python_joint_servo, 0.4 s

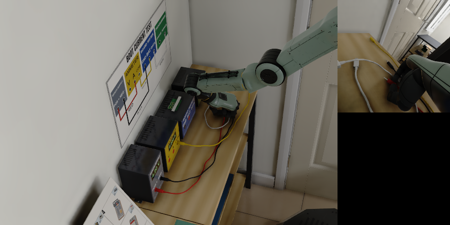R joints -4 34 33 -23 -96 157, 563 -76 0, 8 -12 -99, -84 -55 0, 0, tips 22 41 129, 25 66 130, 8 52 85, -14 48 76. Torso joints 814. Base. Camera -58 1184 1389, 42 -58 -70, -85 -51 -8
arm.servo_j([-0.062, 0.596, 0.568, -0.410, -1.681, 2.734])
arm.gripper.move(0.000)
arm.move_thumb(0.022, 0.041, 0.129)
arm.move_index(0.025, 0.066, 0.130)
arm.move_middle(0.008, 0.052, 0.085)
arm.move_ring(-0.014, 0.048, 0.076)
torso.move(0.814)
base.move(0.000, 0.000, 0.000)

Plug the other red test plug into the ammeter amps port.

arm.servo_j([-0.062, 0.569, 0.646, -0.413, -1.727, 2.713])
arm.move_thumb(0.023, 0.048, 0.126)
arm.move_index(0.026, 0.059, 0.128)
arm.move_middle(0.008, 0.052, 0.081)
arm.move_ring(-0.014, 0.050, 0.072)
